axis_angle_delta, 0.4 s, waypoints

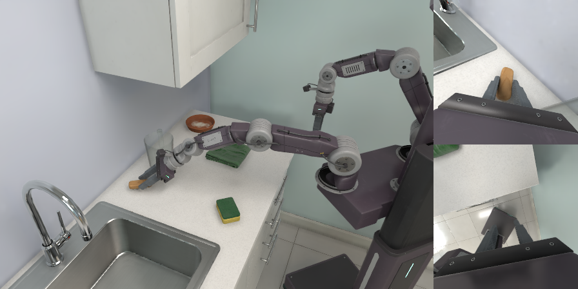R 348 73 136, 0 0 -100, 66 -75 0, 44. L 396 829 33, 24 74 -62, 97 -19 15, 34. Camera -614 900 896, 76 -29 -58, -35 -94 0

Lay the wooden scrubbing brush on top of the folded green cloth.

right position: 0.1 0.0 0.0
left position: 0.0 0.1 -0.2; rotation: -0.50 -0.86 0.00 0.5; gripper: 2.4
